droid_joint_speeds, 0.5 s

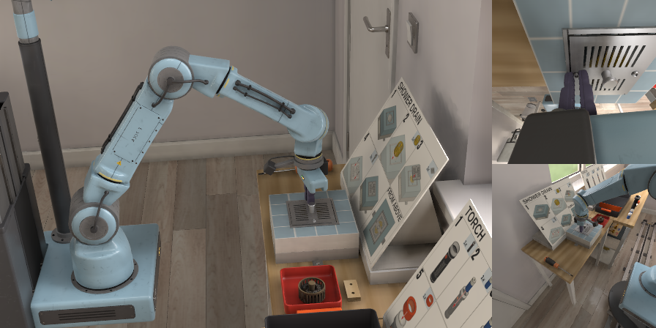R joints -5 27 -8 95 -14 68 -34, 574 -3 89, 0 0 -100, 20 -98 0, 7. Torso joints 346. Base. Camera 404 -1583 1078, 1 87 -49, 100 -5 -5

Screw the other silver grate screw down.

[-0.37, 0.07, -0.55, -0.03, 0.29, 0.07, 1.85, 1.00, 0.000, 0.000, 0.000, 0.000]
